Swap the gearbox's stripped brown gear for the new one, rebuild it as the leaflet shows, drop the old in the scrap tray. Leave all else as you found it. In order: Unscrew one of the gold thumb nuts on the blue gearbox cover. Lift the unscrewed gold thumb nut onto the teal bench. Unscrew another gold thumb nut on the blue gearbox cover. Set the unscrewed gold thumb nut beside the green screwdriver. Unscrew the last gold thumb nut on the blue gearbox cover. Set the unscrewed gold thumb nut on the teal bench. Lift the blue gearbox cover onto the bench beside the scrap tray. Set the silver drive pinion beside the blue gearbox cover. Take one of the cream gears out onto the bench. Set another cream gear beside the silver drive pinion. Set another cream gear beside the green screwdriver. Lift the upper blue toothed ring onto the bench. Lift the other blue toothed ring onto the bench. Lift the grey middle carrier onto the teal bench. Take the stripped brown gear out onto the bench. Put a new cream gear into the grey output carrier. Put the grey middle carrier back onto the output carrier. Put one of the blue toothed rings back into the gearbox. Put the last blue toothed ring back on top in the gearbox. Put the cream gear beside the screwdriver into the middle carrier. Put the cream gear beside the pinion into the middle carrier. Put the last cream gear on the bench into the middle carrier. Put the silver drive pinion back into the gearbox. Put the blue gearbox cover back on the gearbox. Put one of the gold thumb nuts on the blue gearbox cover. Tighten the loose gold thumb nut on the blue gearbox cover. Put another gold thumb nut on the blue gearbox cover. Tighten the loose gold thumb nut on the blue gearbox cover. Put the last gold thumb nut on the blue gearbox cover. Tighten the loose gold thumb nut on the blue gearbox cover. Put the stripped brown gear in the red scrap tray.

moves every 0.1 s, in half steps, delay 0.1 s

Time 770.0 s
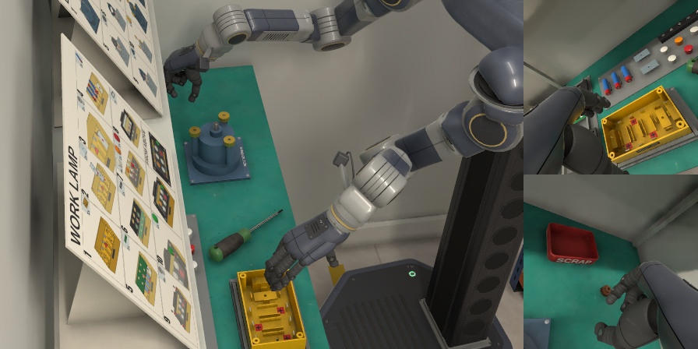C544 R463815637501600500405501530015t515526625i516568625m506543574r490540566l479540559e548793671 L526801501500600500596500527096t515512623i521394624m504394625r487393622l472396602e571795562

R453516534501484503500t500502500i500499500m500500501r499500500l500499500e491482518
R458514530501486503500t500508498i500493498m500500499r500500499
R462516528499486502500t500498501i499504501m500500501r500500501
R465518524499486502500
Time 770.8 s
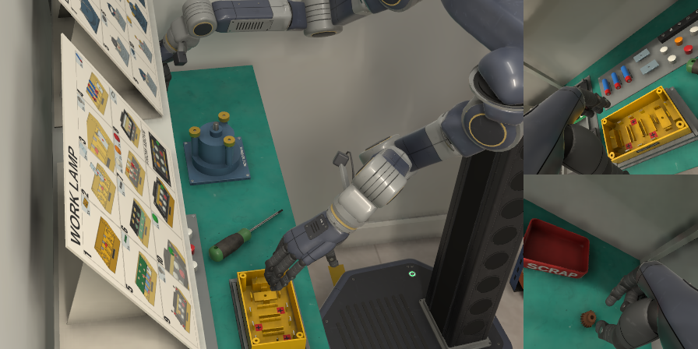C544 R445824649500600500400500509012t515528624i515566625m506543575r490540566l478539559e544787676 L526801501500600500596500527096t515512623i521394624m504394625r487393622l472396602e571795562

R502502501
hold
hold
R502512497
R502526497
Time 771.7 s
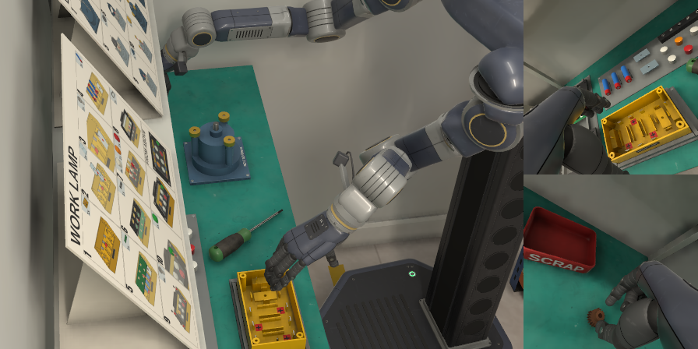C544 R445832649500600500400500508012t515528624i515566625m506543575r490540566l478539559e545789674 L526801501500600500596500527096t515512623i521394624m504394625r487393622l472396602e571795562

R501514498
hold
hold
hold
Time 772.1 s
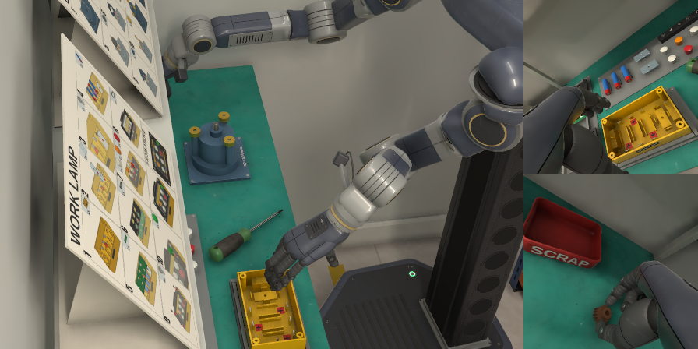C544 R445836649500600500400500508012t515528624i515566625m506543575r490540566l478539559e546790674 L526801501500600500596500527096t515512623i521394624m504394625r487393622l472396602e571795562

R503498499
Rt500505500i500496500
Ri500495500
Rt499505500i500495500
Rt500502499i500498499
Rt500506498i501494498m500500498r500500498l501501499
Rt501507498i501493498m500500497r500500497l501501497
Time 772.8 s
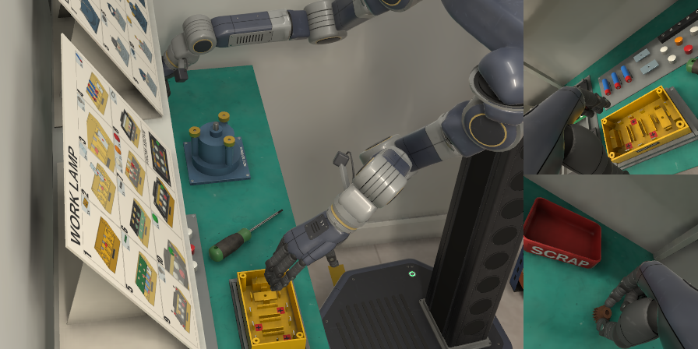C544 R445836649500600500400500508007t515531625i515563626m506543575r490540566l478539559e546790674 L526801501500600500596500527096t515512623i521394624m504394625r487393622l472396602e571795562

hold
R504492498m500500497r500500497
R502484497t500505499m500500497r500500497l500500498
R499472497i501495499m500500497l500500498
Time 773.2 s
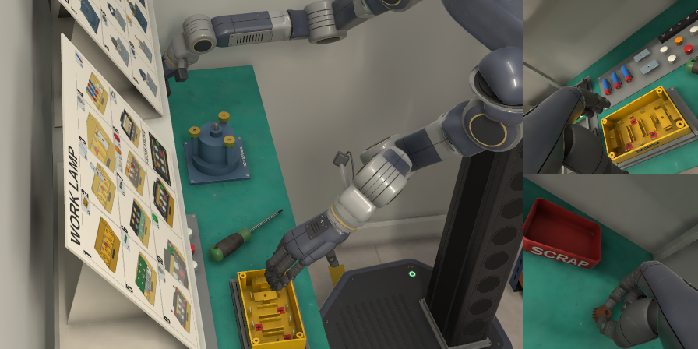C544 R445835649500600500400500508003t515534624i516559625m506544572r490540563l479540557e546790674 L526801501500600500596500527096t515512623i521394624m504394625r487393622l472396602e571795562

R496464492501500503500t500506499m500500497r500500497l500501498
R482458473501500506500
R464458452502498508500i501494498m500500497r500501497l500501498
R451472436501496510500
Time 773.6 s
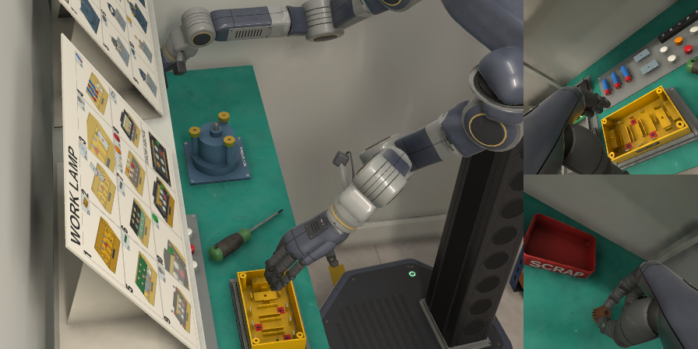C544 R443828647498600500400498508002t515534624i516559625m506544568r490540560l479540554e543788674 L526801501500600500596500527096t515512623i521394624m504394625r487393622l472396602e571795562

R443488426502498511500t501507498m500500497e446478466
R443498426502498511500e444478461
R449500432501498510500m500501499r500501499e453480459
R462500448499498509500
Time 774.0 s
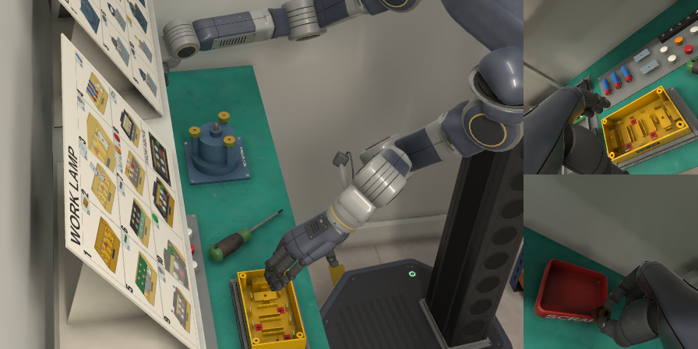C544 R431825632491600501401491506002t515534624i516559625m506544565r490541558l478541553e532783667 L526801501500600500596500527096t515512623i521394624m504394625r487393622l472396602e571795562

R476498467500498507500
R491500484
hold
hold
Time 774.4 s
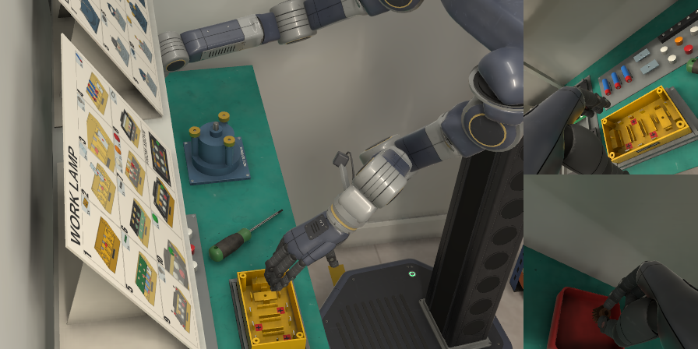C544 R425825624487599501401487505002t515535624i516559625m506545565r490542557l478541553e526781661 L526801501500600500596500527096t515512623i521394624m504394625r487393622l472396602e571795562

hold
R503510499
R501522498
R501528498
R501526498
